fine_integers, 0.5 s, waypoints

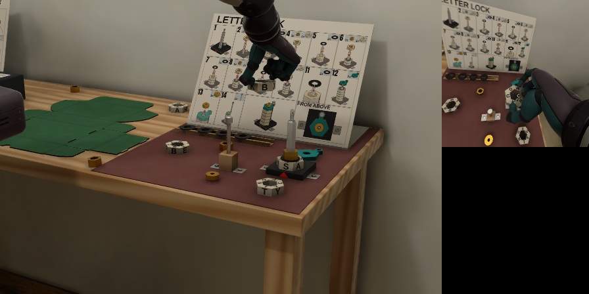R 401 -460 184, 17 34 -93, 89 -45 0, 28, tips 16 18 107, 16 76 108, 6 45 63, -10 43 56, -21 42 51. Base. Camera -751 -866 465, 87 37 -32, 39 -92 1
40131,-46023,18365,-24697,-15157,-4868,2759,1556,1790,10724,1606,7606,10793,643,4491,6276,-980,4333,5621,-2148,4190,5098,0,0,0

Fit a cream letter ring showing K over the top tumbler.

41657,-51965,14935,-21009,-19276,-4155,1268,1583,2692,10517,1727,6668,10490,642,4553,6314,-989,4314,5634,-2113,4189,5089,11,18,-1
